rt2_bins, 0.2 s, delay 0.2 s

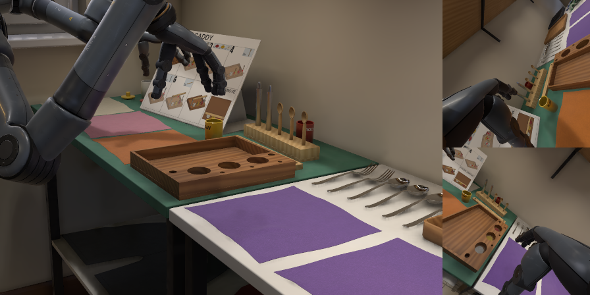R 402 -438 1042, 0 0 -100, 100 0 0, 96, tips 17 -13 122, 29 106 123, 6 107 125, -18 107 121. L 590 37 1007, 42 1 -91, -70 63 -32, 96, tips 17 13 122, 29 -106 123, 6 -107 125, -18 -107 121. Base. Camera -118 -1432 1264, 50 82 -29, 86 -51 2

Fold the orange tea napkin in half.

0 128 128 128 128 128 128 0 128 128 128 128 128 128 128 128 128 128 128 128 113 140 110 123 152 156 0 128 128 128 128 128 128 128 128 128 128 128 128 128 128 128
